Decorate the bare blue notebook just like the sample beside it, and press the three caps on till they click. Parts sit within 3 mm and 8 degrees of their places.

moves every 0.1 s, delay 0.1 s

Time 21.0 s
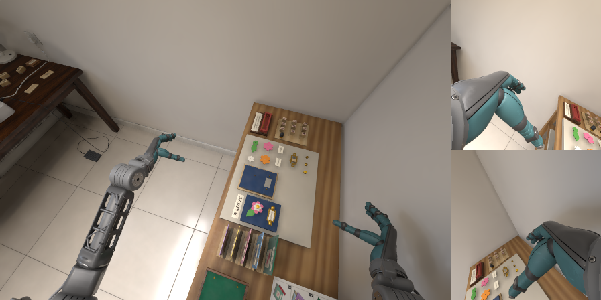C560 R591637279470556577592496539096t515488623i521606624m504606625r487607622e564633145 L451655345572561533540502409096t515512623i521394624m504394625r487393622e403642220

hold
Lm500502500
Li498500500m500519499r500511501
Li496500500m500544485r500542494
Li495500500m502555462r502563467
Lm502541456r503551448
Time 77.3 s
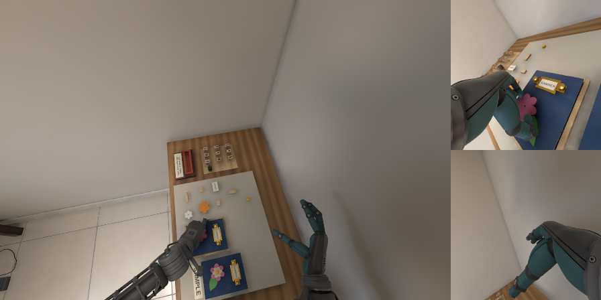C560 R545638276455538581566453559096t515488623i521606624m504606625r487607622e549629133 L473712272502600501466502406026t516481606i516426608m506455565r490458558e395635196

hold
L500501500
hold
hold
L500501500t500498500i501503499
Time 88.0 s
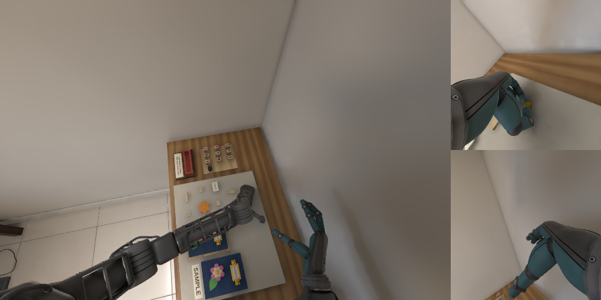C560 R545638276455538581566453559096t515488623i521606624m504606625r487607622e549629133 L525719309500600499468499405004t518467606i519442608m507456569r490459562e438646248

L499485500
L498473499
L489468492t500495498i501507497m500500499r500500499
L474471481e464503489
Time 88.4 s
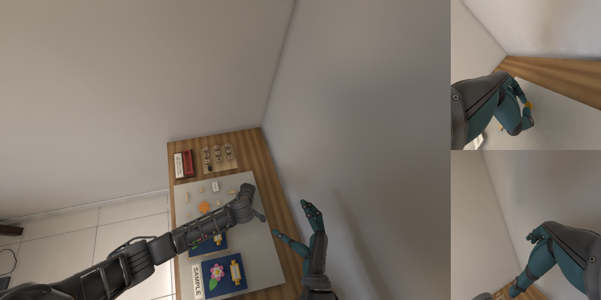C560 R545638276455538581566453559096t515488623i521606624m504606625r487607622e549629133 L524711309500600499468499405004t518468606i519442608m507456568r490459561e436646248

L460481471t500494497i501508496m500500498r500499498e452503483
L453491467
L451498465t500492496i501509495m500499498r500499498
L451501465
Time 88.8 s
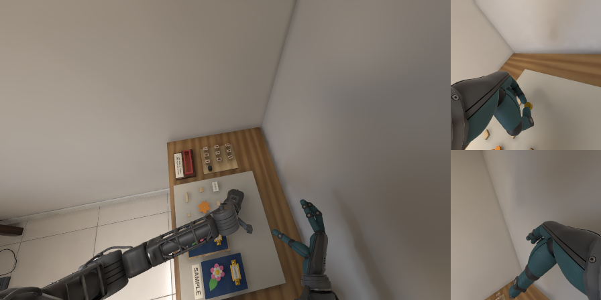C560 R545638276455538581566453559096t515488623i521606624m504606625r487607622e549629133 L508704298500600499468499405003t518467607i518442608m507456566r490458559e419647241

L451501465t500491495i502510494m500499498r500499498
L451501465e449483477
L451501465e450478479
L451501465e451474481
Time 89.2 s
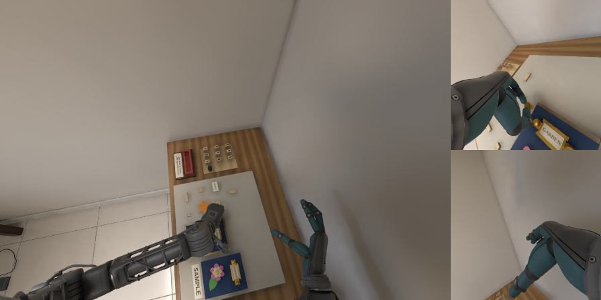C560 R545638276455538581566453559096t515488623i521606624m504606625r487607622e549629133 L489704284500600499468499405004t517467607i518443608m507455564r490457557e398643231

L457504470m500500499r500500499
L469510478
L482511487
hold
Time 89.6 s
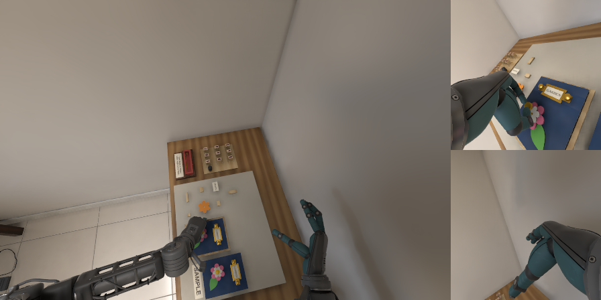C560 R545638276455538581566453559096t515488623i521606624m504606625r487607622e549629133 L473707273500600499468499405004t517467607i518443608m507455563r490457556e382633224

L498502499
hold
hold
L500502500499500503500
L501504501498500505500
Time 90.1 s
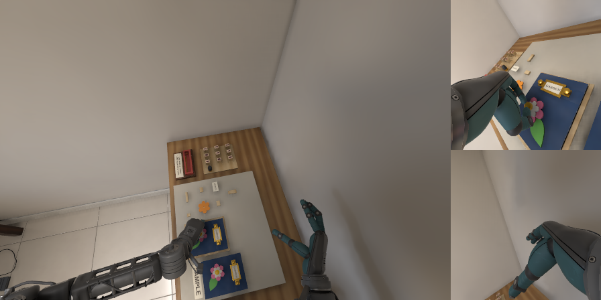C560 R545638276455538581566453559096t515488623i521606624m504606625r487607622e549629133 L472708272500600499468499405004t517467607i518443608m507455563r490457556e380632223

L501505501
L500504501
L499504500
L500503500
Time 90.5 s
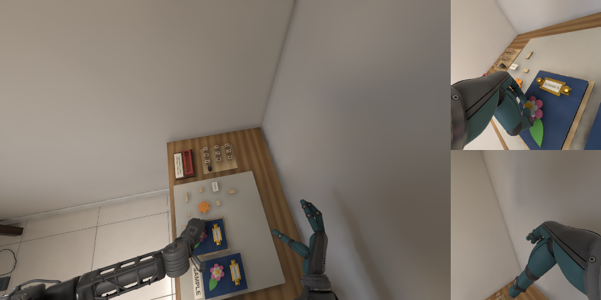C560 R545638276455538581566453559096t515488623i521606624m504606625r487607622e549629133 L472709272495600497468496405004t517467607i518443608m507455563r490457556e382634224

L501502500
hold
hold
L500503500t502488493i503513493
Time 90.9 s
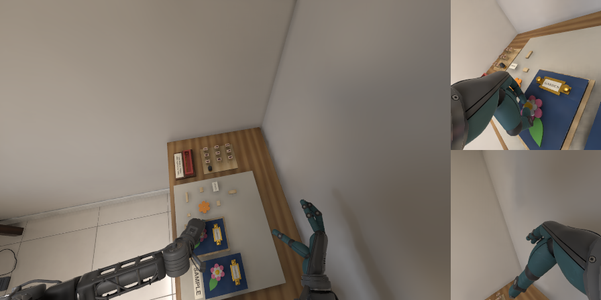C560 R545638276455538581566453559096t515488623i521606624m504606625r487607622e549629133 L472710272496600497468496405004t517467607i518442608m507455563r490457556e383634224

L500505500t502487492m500500499
L500508500i503514492
L500511500
L501513500
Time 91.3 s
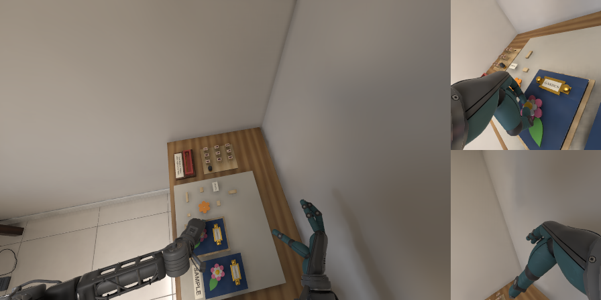C560 R545639276455538581566453559096t515488623i521606624m504606625r487607622e549629133 L472710272496600497468496405004t517467606i518442608m507455563r490457556e383634224

L501514500
L501513500500500501500
hold
L501510501
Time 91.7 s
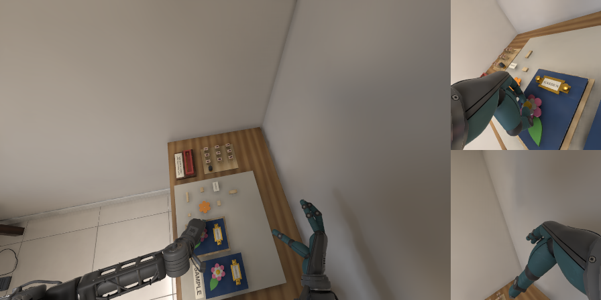C560 R545639276455538581566453559096t515488623i521606624m504606625r487607622e549629133 L472711272497600497468496405004t517467605i518441608m507455562r490457556e383634223

L501506501
L501503501
L501501501
L501499501
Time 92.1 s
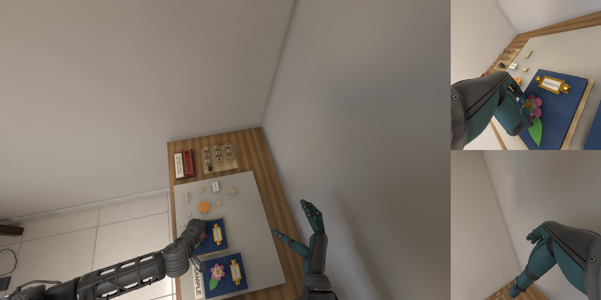C560 R545638276455538581566453559096t515488623i521606624m504606625r487607622e549629133 L472711272496600497468496405003t517467606i518442608m507455562r490457556e383634223

L501497501
L501497501
L501497500
hold
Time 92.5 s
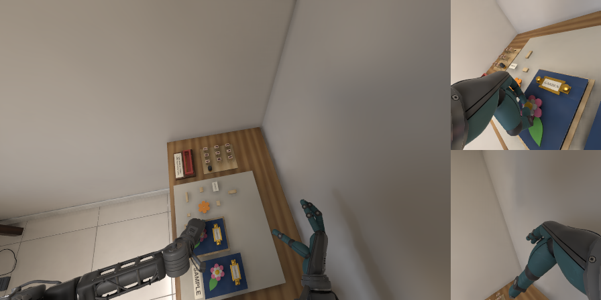C560 R545638276455538581566453559096t515488623i521606624m504606625r487607622e549629133 L472710272495600497468496405003t517467606i518442609m507455562r490457556e382634223

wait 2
L500501500t501493497i502508496
L500502500t500501500i500501500
L500500500t500503501i500498500
L501496500t500504500i499495499
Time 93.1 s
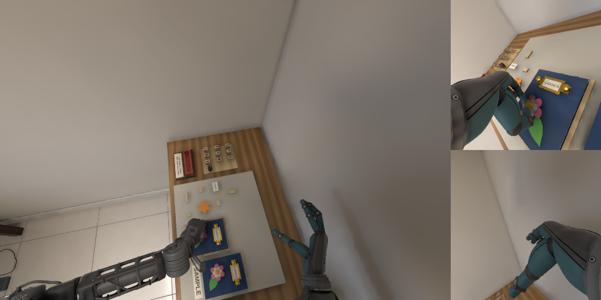C560 R545638276455538581566453559096t515488623i521606624m504606625r487607622e549629133 L472710272495600497468496405003t517467607i519442609m507455562r490457556e383634223

L500487500t499510500i498487499m500501503r500501502e495497504
L499476499t499511500i498484499m500501506r500501505e492494505
L496464496i499488499r500501505
L493458493502500499500t500504499m500500506r500501506
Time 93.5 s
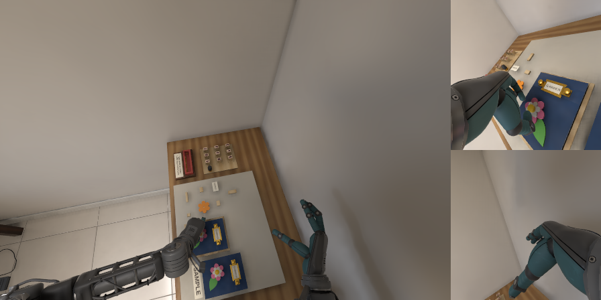C560 R545638276455538581566453559096t515488623i521606624m504606625r487607622e549629133 L472705272496600497468496405018t517477607i517430609m507456565r490458558e381633224

L491461490506500495500i500499499m500500506r500501505
L489468488510500491500r500501504
L488471485513500489500r500501502
L487471484514501488500m500500501
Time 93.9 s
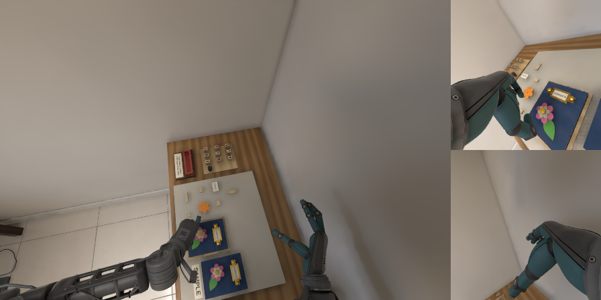C560 R545638276455538581566453559096t515488623i521606624m504606625r487607622e549629133 L469690269502600504468505405025t517480606i516425607m507456573r490459565e372625222

L486470483513501488500e471462493
L485470483512501489500e474462498
L488475486510500491500e481469500
L492483489508500493500
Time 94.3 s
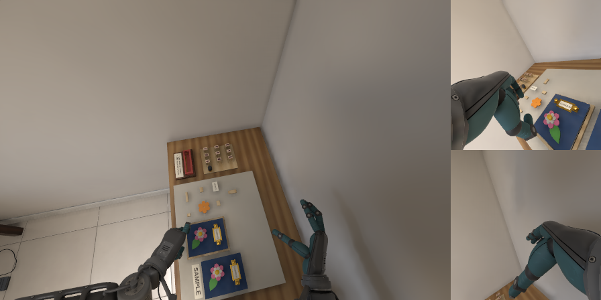C560 R545638276455538581566453559096t515488623i521606624m504606625r487607622e549629133 L464677263518596522470527408025t517480606i516425607m507456574r490460566e361610219

L496491495
hold
hold
L500501500
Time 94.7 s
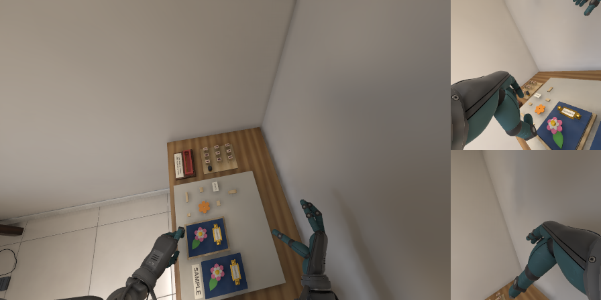C560 R545639276455538581566453559096t515488623i521606624m504606625r487607622e549629133 L462672261524593529473535410025t517480606i516425607m507456574r490460566e358605219

hold
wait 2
L500500500500500499500
hold
hold
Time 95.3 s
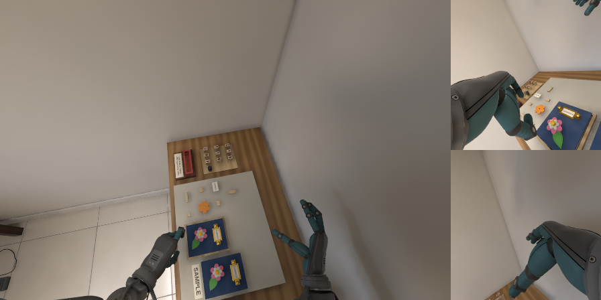C560 R545639276455538581566453559096t515488623i521606624m504606625r487607622e549629133 L462672261524593529473535410025t517480606i516425607m507456574r490460566e358605219

hold
hold
hold
hold
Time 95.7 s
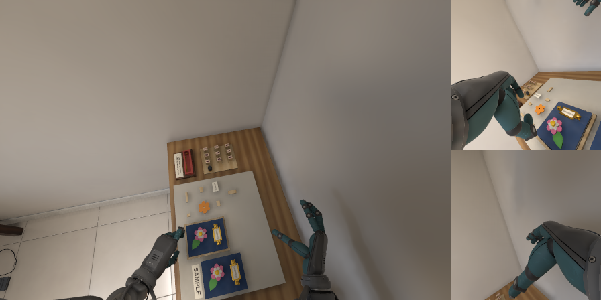C560 R545639276455538581566453559096t515488623i521606624m504606625r487607622e549629133 L462672261524593529473535410025t517480606i516425607m507456574r490460566e358605219

hold
hold
hold
hold
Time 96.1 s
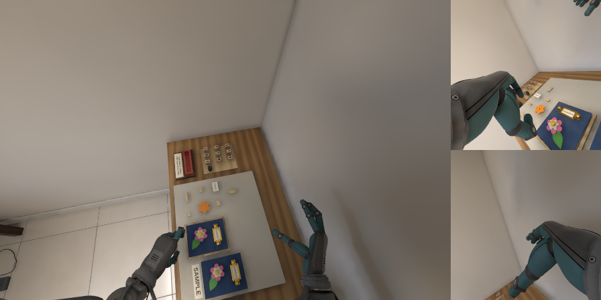C560 R545639276455538581566453559096t515488623i521606624m504606625r487607622e549629133 L462672261524593529473535410025t517480606i516425607m507456574r490460566e358605219

done
